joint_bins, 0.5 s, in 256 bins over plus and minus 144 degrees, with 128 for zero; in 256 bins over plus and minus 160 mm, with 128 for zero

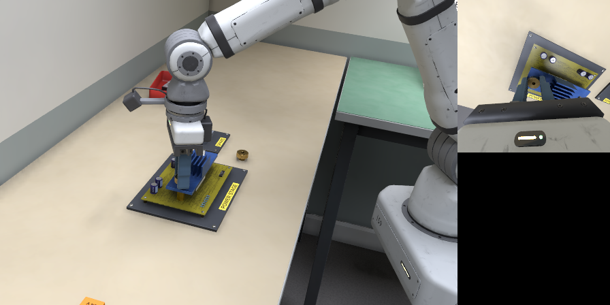R joints -6 28 94 0 58 -3, 608 61 64, -1 0 -100, 15 -99 0, 24. Torso joints 366. Base. Camera 620 831 540, -10 -87 -48, -99 6 9

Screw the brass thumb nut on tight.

128 128 128 128 128 185 0 128 128 128 128
